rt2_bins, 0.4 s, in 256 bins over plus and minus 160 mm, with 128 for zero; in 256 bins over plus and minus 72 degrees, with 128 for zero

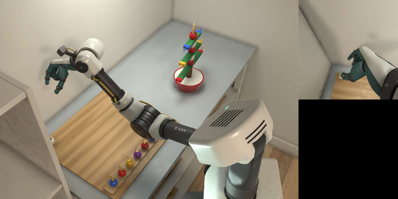R 675 -406 315, 37 48 -80, 80 -60 1, 34, tips 15 13 124, 15 80 126, 6 44 74, -10 40 66, -21 39 59. Base. Camera 172 363 1074, 13 -70 -70, -98 -17 0

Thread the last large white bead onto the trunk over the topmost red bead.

0 140 132 58 129 128 127 166 128 128 128 128 128 128 128 128 128 128 128 128 128 128 128 128 128 128
